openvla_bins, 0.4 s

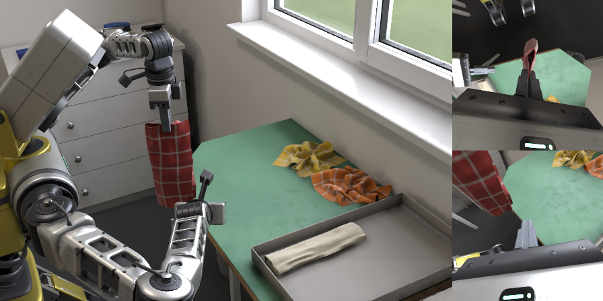R -48 143 1290, 10 3 99, 100 0 -10, 0. L -148 -61 1327, 6 86 50, 4 -51 86, 4. Base. Camera 875, -5 -86 -50

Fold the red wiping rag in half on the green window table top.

128 128 128 128 128 128 1 125 132 127 131 177 156 13 128 128 128
